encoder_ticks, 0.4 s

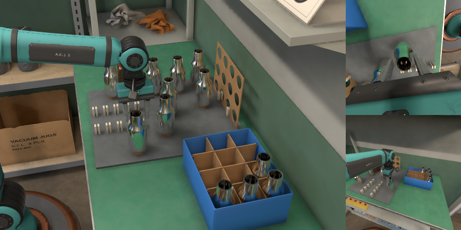R joints 3 -11 111 0 80 -93, 542 -21 154, 0 0 -100, -100 -1 0, 54. Base. Camera 389 -1082 937, 20 78 -59, 97 -25 0
2077,1924,3313,2048,2954,989,54,0,0,2048

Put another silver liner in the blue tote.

2077,1923,3305,2048,2964,989,30,0,0,2048
